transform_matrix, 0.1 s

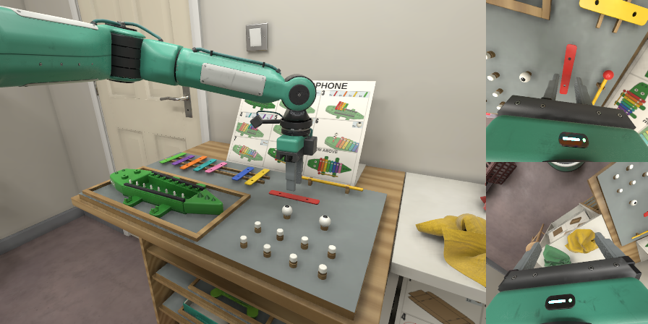R 577 -154 281, 0 0 -100, 10 100 0, 110. L 656 253 58, 0 0 -100, 94 33 0, 32. Base. Camera 197 -109 336, 60 71 -36, 76 -65 -4
right matrix: -0.995 0.099 -0.001 0.577 0.099 0.995 0.000 -0.154 0.001 0.000 -1.000 0.281; gripper: 0.110
left matrix: -0.329 0.944 0.004 0.656 0.944 0.329 -0.002 0.253 -0.003 0.004 -1.000 0.058; gripper: 0.032
base: 0.000 0.000 0.000

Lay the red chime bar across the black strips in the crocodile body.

right matrix: -0.995 0.099 -0.002 0.577 0.099 0.995 -0.001 -0.154 0.002 -0.001 -1.000 0.281
left matrix: -0.337 0.942 0.003 0.657 0.942 0.337 -0.002 0.252 -0.003 0.002 -1.000 0.040
